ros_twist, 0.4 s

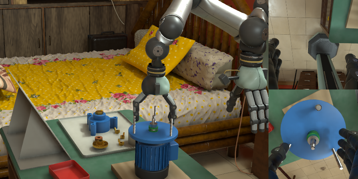R 580 -99 234, 1 -1 -100, -95 30 -1, 99, tips 0 -59 145, 23 58 146, 0 58 147, -23 58 147. L 449 213 338, 0 0 -100, 0 -100 0, 126, tips 0 76 145, 23 -74 147, 0 -74 147, -23 -74 147. Base. Camera 1162 1165 781, -36 -88 -31, -93 37 2

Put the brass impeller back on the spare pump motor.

right_twist: {linear: {x: 0.018, y: -0.053, z: 0.106}, angular: {x: 0.00, y: 0.00, z: 0.04}}
right_gripper: {position: 0.099}
right_thumb: {thumb_x: 0.000, thumb_y: 0.000, thumb_z: 0.000}
right_index: {index_x: 0.000, index_y: 0.000, index_z: 0.000}
right_middle: {middle_x: 0.000, middle_y: 0.000, middle_z: 0.000}
right_ring: {ring_x: 0.000, ring_y: 0.000, ring_z: 0.000}
left_twist: {linear: {x: -0.001, y: 0.001, z: 0.000}, angular: {x: 0.00, y: 0.00, z: 0.00}}
left_gripper: {position: 0.126}
left_thumb: {thumb_x: 0.000, thumb_y: 0.000, thumb_z: 0.000}
left_index: {index_x: 0.000, index_y: 0.000, index_z: 0.000}
left_middle: {middle_x: 0.000, middle_y: 0.000, middle_z: 0.000}
left_ring: {ring_x: 0.000, ring_y: 0.000, ring_z: 0.000}
cmd_vel: {linear: {x: 0.000, y: 0.000}, angular: {z: 0.000}}
